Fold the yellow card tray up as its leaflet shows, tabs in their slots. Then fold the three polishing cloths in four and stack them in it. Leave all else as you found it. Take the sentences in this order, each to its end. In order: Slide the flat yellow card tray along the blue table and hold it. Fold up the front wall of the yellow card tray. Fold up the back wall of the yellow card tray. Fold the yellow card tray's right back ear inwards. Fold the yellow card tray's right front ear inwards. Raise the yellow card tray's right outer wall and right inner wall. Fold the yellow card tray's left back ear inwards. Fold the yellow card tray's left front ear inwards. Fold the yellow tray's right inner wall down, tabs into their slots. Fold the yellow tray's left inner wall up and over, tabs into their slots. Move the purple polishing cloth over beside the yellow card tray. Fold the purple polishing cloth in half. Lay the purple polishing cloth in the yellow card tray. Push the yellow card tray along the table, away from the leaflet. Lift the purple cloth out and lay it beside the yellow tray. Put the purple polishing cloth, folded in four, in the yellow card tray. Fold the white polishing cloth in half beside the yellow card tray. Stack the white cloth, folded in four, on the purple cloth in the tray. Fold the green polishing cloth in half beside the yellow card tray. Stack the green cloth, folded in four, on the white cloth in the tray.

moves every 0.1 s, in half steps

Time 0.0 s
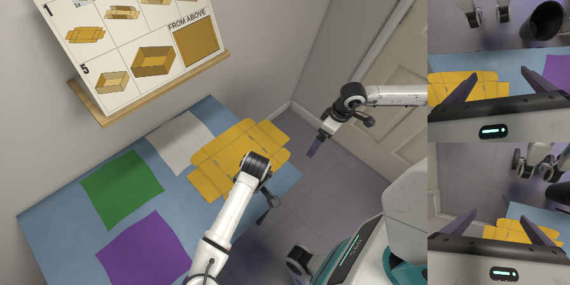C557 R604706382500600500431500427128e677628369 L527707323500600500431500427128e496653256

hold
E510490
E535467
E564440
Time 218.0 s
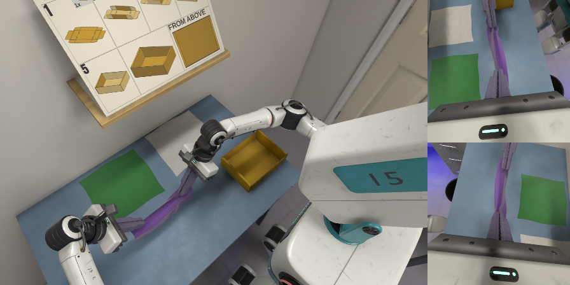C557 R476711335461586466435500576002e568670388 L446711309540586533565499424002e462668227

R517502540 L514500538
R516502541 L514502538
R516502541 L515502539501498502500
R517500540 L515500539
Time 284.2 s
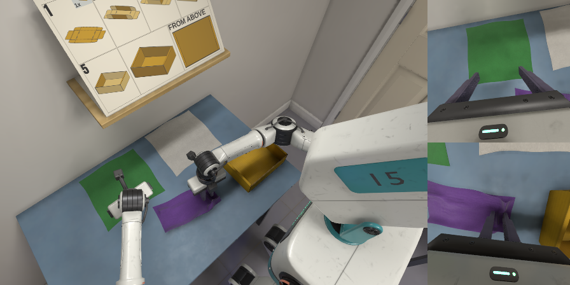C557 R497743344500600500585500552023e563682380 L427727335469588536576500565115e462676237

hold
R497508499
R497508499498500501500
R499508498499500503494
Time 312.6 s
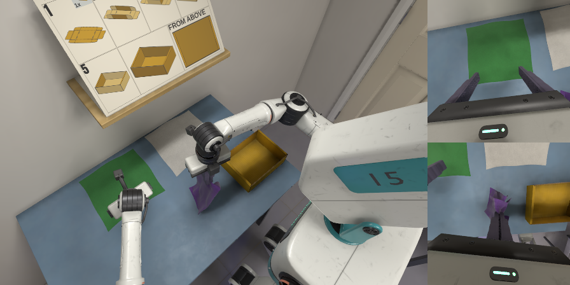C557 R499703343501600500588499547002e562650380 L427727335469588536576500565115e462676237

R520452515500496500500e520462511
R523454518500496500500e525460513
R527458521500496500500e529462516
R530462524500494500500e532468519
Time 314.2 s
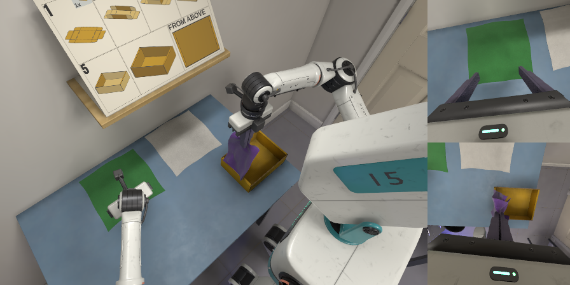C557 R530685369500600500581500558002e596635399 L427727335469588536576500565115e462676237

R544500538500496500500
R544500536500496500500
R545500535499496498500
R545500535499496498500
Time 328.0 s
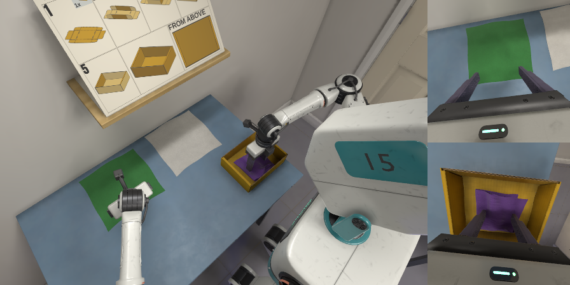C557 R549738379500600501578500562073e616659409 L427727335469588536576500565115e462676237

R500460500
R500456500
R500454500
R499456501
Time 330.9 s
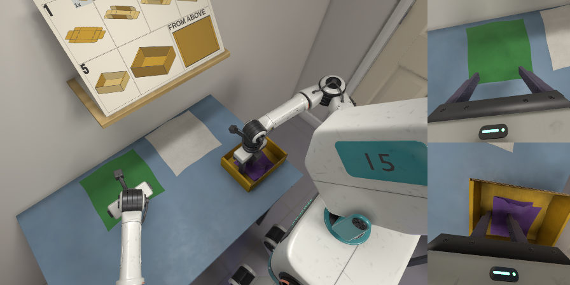C557 R538740374503600501575497566046e601659407 L427727335469588536576500565115e462676237

R500510500
hold
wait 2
R500502500
R500504500
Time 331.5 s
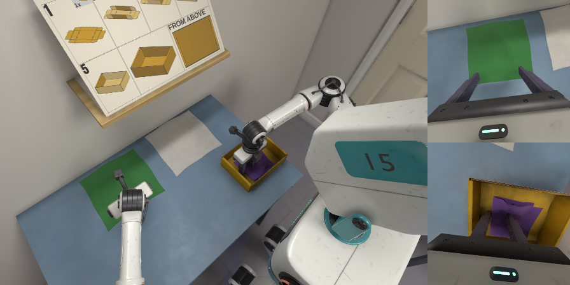C557 R538741374502600501575497566046e601660407 L427727335469588536576500565115e462676237

R500508500
R500508500
R501510501
hold
hold
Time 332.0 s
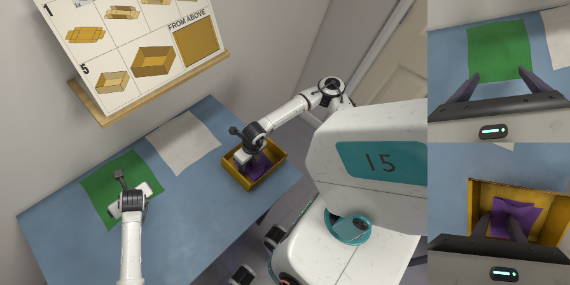C557 R538742374503600502575497566046e601660407 L427727335469588536576500565115e462676237

hold
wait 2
R500510500499500501490
hold
hold
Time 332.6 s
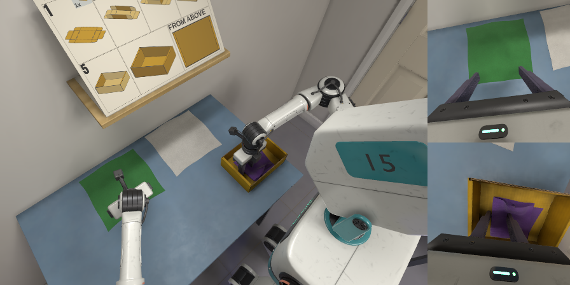C557 R538742374503600503575496566037e601660407 L427727335469588536576500565115e462676237

hold
hold
hold
R500510497497500500490
hold
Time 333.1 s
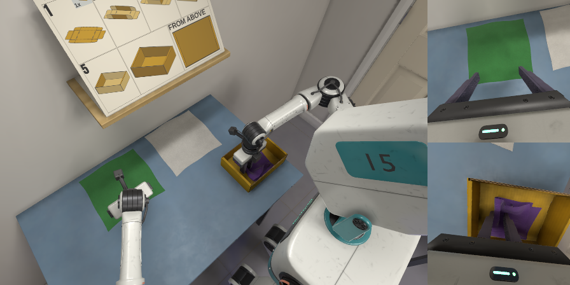C557 R538742374503600503575496566027e601660407 L427727335469588536576500565115e462676237

hold
hold
R500510497497500503490
hold
R503510500497500500497
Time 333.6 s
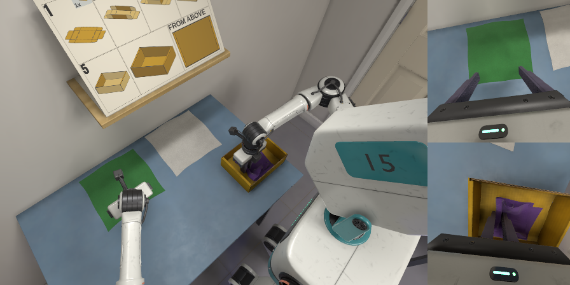C557 R537742374502600502575497566018e601660407 L427727335469588536576500565115e462676237

hold
R504510501499500499491
hold
hold
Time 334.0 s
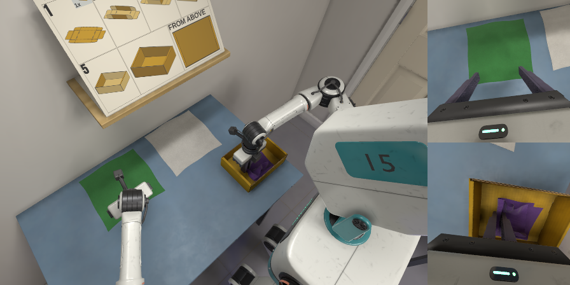C557 R537742374502600502575498566012e601660407 L427727335469588536576500565115e462676237

hold
R504510501501500499494
hold
hold
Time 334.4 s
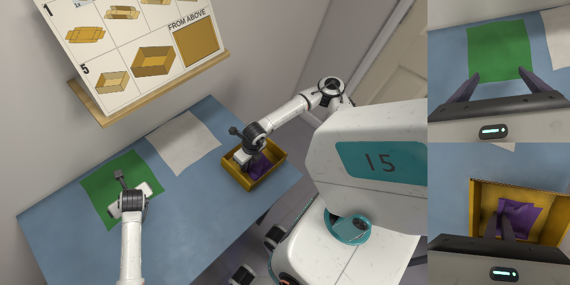C557 R537742374502600502575497566011e601660407 L427727335469588536576500565115e462676237

R506510503499500499500
hold
hold
hold
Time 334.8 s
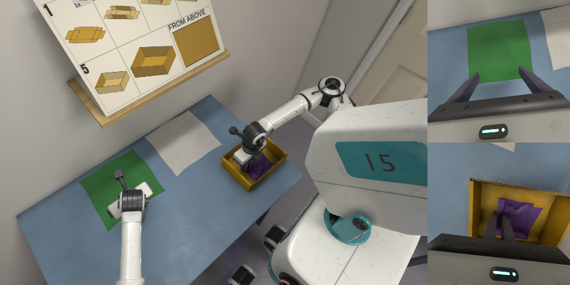C557 R537742374501600502575498566011e601660407 L427727335469588536576500565115e462676237

R503496503
R506488503
R507480504500500500495
R507472504500500500495
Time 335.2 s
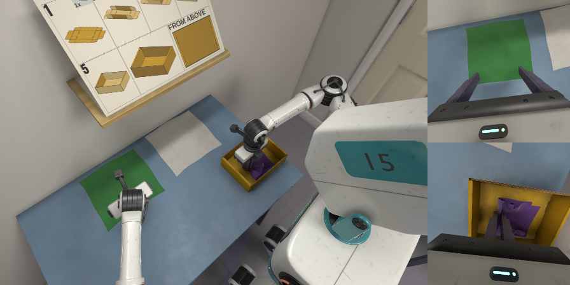C557 R538738374502600502575497566004e603659407 L427727335469588536576500565115e462676237

R512472511500500500495
R519474515
R523474517497500500500
R523476517
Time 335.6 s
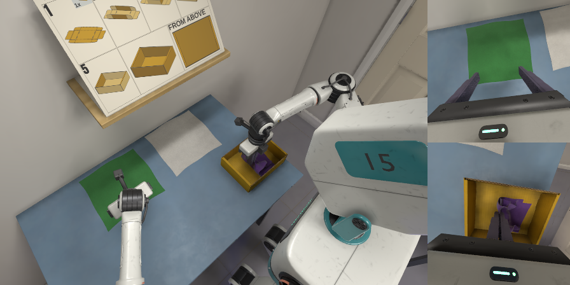C557 R542733378502600500575499566003e608657408 L427727335469588536576500565115e462676237

R521478515499500501500
R519480515
R513484512
R510490507
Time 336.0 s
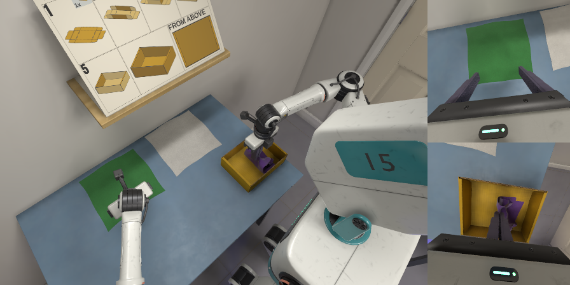C557 R546729380501600500575499566003e614655409 L427727335469588536576500565115e462676237

R506496503
hold
hold
R503494503499500499497
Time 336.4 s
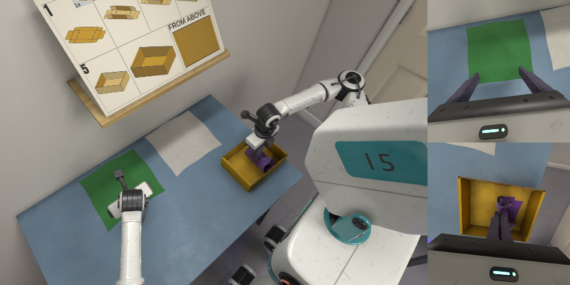C557 R547728381501600500575499566003e615655409 L427727335469588536576500565115e462676237

R504486504
R506478508
R509472508501500501500
R510470510
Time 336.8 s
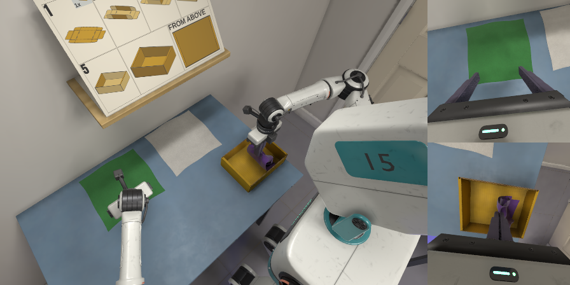C557 R548723382501600500575500566002e618654409 L427727335469588536576500565115e462676237

R510468510500502500500
R510470510
R509474508
R507478507
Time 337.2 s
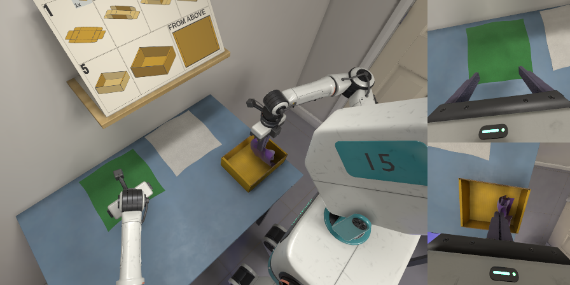C557 R550717384500600500576500565002e621652408 L427727335469588536576500565115e462676237

R504484504
R503492503
hold
hold
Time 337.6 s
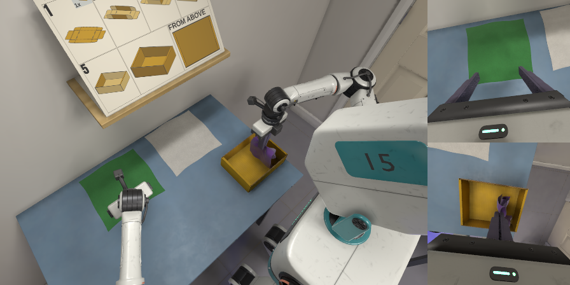C557 R551715385501600500576500565002e622651408 L427727335469588536576500565115e462676237

hold
hold
hold
hold
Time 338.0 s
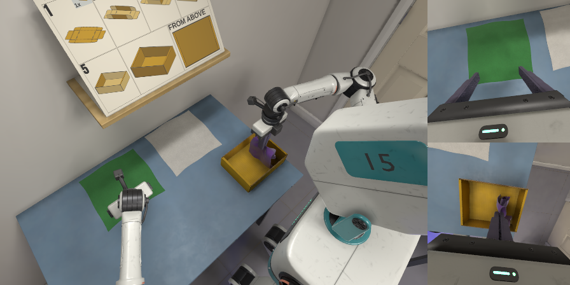C557 R551715385501600500576500565002e622651408 L427727335469588536576500565115e462676237

hold
hold
hold
R496506496
